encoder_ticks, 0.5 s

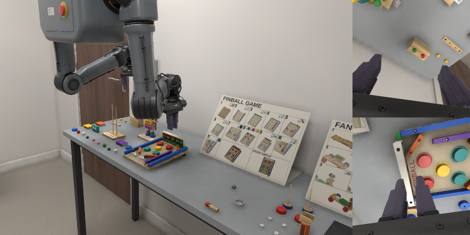R joints 2 5 -40 99 31 -95 -81, 384 -60 129, 7 0 -100, -100 0 -7, 19. L joints -3 4 4 120 4 -104 19, 434 302 251, 22 7 -97, -43 90 -4, 94. Torso joints 616. Base. Camera -486 -938 536, 68 67 -28, 71 -71 3
2069,2104,1596,3176,2402,968,1126,19,2013,2095,2089,3409,2099,862,2263,94,616,0,0,2048

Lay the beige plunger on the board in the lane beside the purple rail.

2072,2148,1554,3211,2599,938,976,25,2012,2094,2087,3411,2099,861,2265,94,615,0,0,2048
